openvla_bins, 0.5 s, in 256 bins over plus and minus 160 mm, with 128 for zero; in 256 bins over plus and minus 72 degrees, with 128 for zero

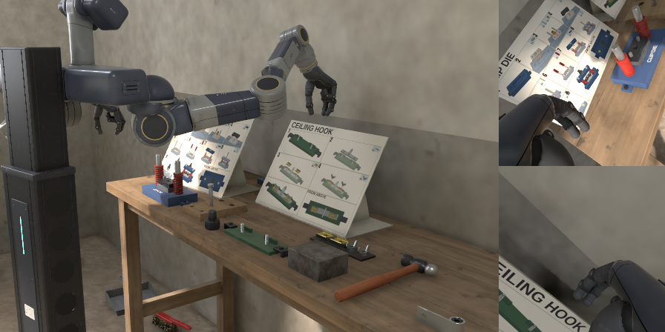R 215 -171 1716, -1 100 4, 82 -2 57, 43, tips 15 17 125, 24 75 125, 6 75 126, -9 40 66, -21 39 60. L -517 -130 2042, 0 97 22, -100 0 0, 46, tips 15 -16 124, 24 -77 125, 6 -77 125, -10 -40 66, -21 -39 60. Base. Camera 526, 0 -98 -22

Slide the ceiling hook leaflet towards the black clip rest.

174 150 84 116 126 129 44 128 137 127 128 121 128 128 121 127 128 128 128 128 128 128 128 128 128 128 128 128 123 128 128 128 128 128 128 128 128 128 128 128 128 128 128 128 128 128 128
